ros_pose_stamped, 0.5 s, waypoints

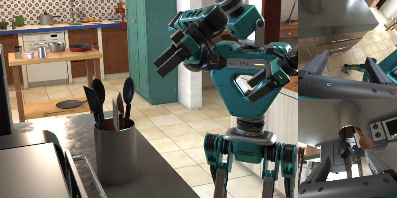R 599 -133 334, 36 -67 -65, 86 50 -5, 89. L 341 79 218, 4 -76 -65, -95 -24 22, 94. Camera 1663 364 575, -86 -44 -28, -44 90 -4
right_pose: {position: {x: 0.5991, y: -0.1332, z: 0.3337}, orientation: {x: 0.444, y: 0.792, z: -0.226, w: 0.353}}
right_gripper: {position: 0.0893}
left_pose: {position: {x: 0.3412, y: 0.0793, z: 0.2178}, orientation: {x: 0.743, y: -0.521, z: 0.259, w: 0.330}}
left_gripper: {position: 0.0940}

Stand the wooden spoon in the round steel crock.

right_pose: {position: {x: 0.5993, y: -0.1332, z: 0.3328}, orientation: {x: 0.442, y: 0.793, z: -0.228, w: 0.353}}
right_gripper: {position: 0.0940}
left_pose: {position: {x: 0.3412, y: 0.0792, z: 0.2177}, orientation: {x: 0.743, y: -0.521, z: 0.259, w: 0.330}}
